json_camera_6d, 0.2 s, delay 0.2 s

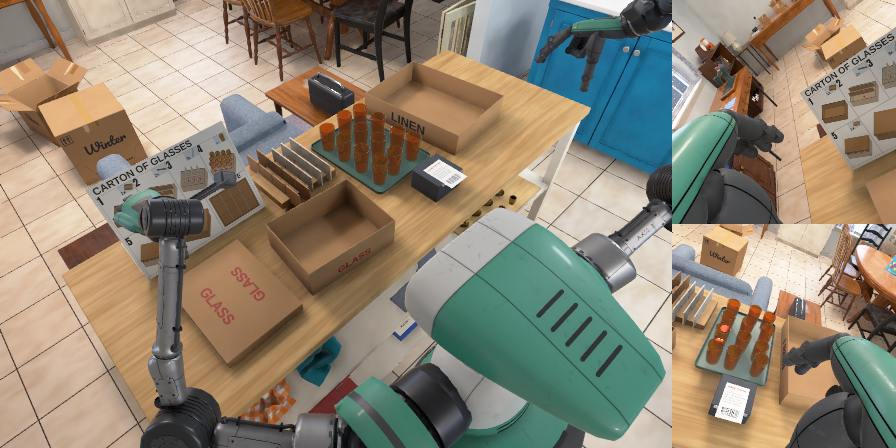R 487 -328 934, -22 67 71, -53 -69 49, 96, tips 15 -12 123, 23 106 124, 6 106 125, -10 40 66, -21 39 60. L -308 13 773, -15 50 85, 72 64 -25, 96, tips 15 12 123, 21 -106 124, 4 -106 125, -13 -107 122, -28 -104 102. Base. Camera 1029, -5 -66 -75
{"right": {"position": [0.487, -0.328, 0.934], "rotation": [-0.818, 0.263, -0.511, -0.529, -0.693, 0.490], "gripper": 0.096, "thumb": [0.015, -0.012, 0.123], "index": [0.023, 0.106, 0.124], "middle": [0.006, 0.106, 0.125], "ring": [-0.010, 0.040, 0.066], "little": [-0.021, 0.039, 0.060]}, "left": {"position": [-0.308, 0.013, 0.773], "rotation": [0.673, -0.582, 0.456, 0.725, 0.642, -0.250], "gripper": 0.096, "thumb": [0.015, 0.012, 0.123], "index": [0.021, -0.106, 0.124], "middle": [0.004, -0.106, 0.125], "ring": [-0.013, -0.107, 0.122], "little": [-0.028, -0.104, 0.102]}, "base": [0.000, 0.000, 0.000]}

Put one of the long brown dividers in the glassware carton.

{"right": {"position": [0.509, -0.304, 1.057], "rotation": [-0.748, 0.174, -0.641, -0.552, -0.700, 0.453], "gripper": 0.096, "thumb": [0.015, -0.012, 0.123], "index": [0.023, 0.106, 0.124], "middle": [0.006, 0.106, 0.125], "ring": [-0.010, 0.040, 0.066], "little": [-0.021, 0.039, 0.060]}, "left": {"position": [-0.308, 0.013, 0.773], "rotation": [0.673, -0.582, 0.456, 0.725, 0.642, -0.250], "gripper": 0.096, "thumb": [0.015, 0.012, 0.123], "index": [0.021, -0.106, 0.124], "middle": [0.004, -0.106, 0.125], "ring": [-0.013, -0.107, 0.122], "little": [-0.028, -0.104, 0.102]}, "base": [0.000, 0.000, 0.000]}
